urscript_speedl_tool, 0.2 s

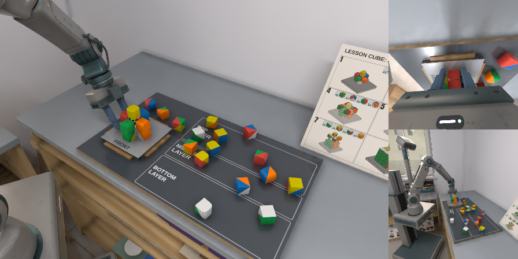R -213 525 652, 34 92 -22, 55 -1 83, 39. Camera 1351, 0 65 76, 100 -1 0

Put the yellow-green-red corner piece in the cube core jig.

speedl(in_tool([0.039, 0.010, -0.158, -0.01, 0.09, 0.00]), a=5)
rq_move(166)
